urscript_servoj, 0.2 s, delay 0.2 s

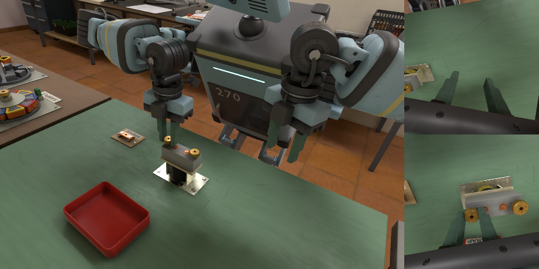R joints 136 22 -91 107 104 -89 81, 442 -45 112, 2 1 -100, -7 100 1, 24. L joints 137 52 -78 120 112 -106 -129, 403 224 182, 0 0 -100, 37 93 0, 46. Torso joints 364. Base. Camera 855 302 502, -70 -42 -57, -55 83 6
servoj([2.3754, 0.3913, -1.5962, 1.8684, 1.8203, -1.5591, 1.4077]) # right
rq_move(199) # right
servoj([2.3876, 0.9024, -1.3622, 2.0982, 1.9620, -1.8464, -2.2482]) # left
rq_move(149) # left
set_torso([0.364])
set_base([0.000, 0.000, 0.0000])

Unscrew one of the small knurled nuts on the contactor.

servoj([2.3280, 0.3868, -1.5503, 1.8670, 1.7904, -1.6058, 0.5518]) # right
rq_move(217) # right
servoj([2.3846, 0.9027, -1.3641, 2.1002, 1.9596, -1.8439, -2.2477]) # left
set_torso([0.365])
set_base([0.000, 0.000, -0.0001])
